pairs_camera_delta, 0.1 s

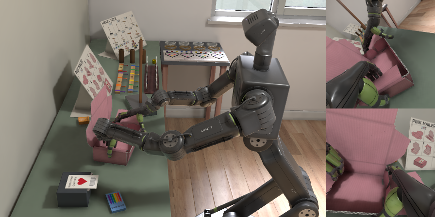R -160 104 1692, -29 95 10, -89 -31 34, 96, tips 15 -37 106, 22 133 104, 4 130 108, -12 131 105, -31 125 84. L -225 183 1539, -12 83 54, -12 53 -84, 54, tips 15 -14 124, 20 -82 125, 3 -82 125, -12 -80 121, -28 -80 109. Base. Camera 1755, 4 -87 -49

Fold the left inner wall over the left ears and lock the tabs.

R: position x=+4 y=+9 z=+5 rotation rx=-0.9 ry=+1.5 rz=-2.4 thumb thumb_x=+0 thumb_y=+0 thumb_z=+0 index index_x=-8 index_y=-19 index_z=+11 middle middle_x=+0 middle_y=+0 middle_z=+0 ring ring_x=+0 ring_y=-1 ring_z=+0 little little_x=+0 little_y=+0 little_z=+0 | L: position x=-1 y=+1 z=+1 rotation rx=-0.1 ry=+0.0 rz=-0.1 grip=-15 thumb thumb_x=+1 thumb_y=-4 thumb_z=-1 index index_x=+0 index_y=+1 index_z=+0 middle middle_x=+0 middle_y=+2 middle_z=+0 ring ring_x=+0 ring_y=+0 ring_z=+0 little little_x=+0 little_y=+0 little_z=+0 | base forward=+0 left=+0 turn_left=+0.0
